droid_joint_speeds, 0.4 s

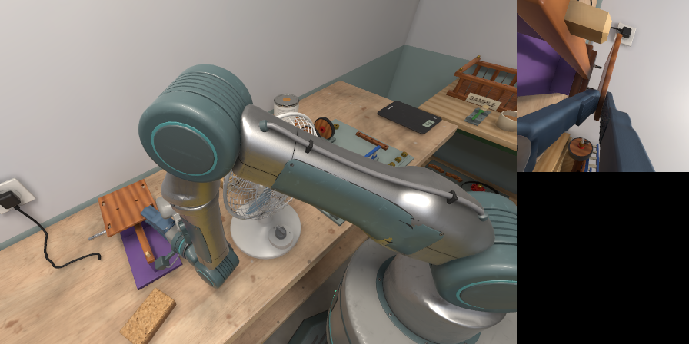R joints -29 60 120 24 -89 90, 639 223 117, 100 8 0, 0 0 100, 7. Torso joints 273. Base. Camera 135 322 658, 49 -52 -70, -75 -66 -4

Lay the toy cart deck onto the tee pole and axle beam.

[-0.02, 0.03, 0.00, 0.02, -0.05, 0.01, 1.00, 0.000, 0.000, 0.000, 0.000]
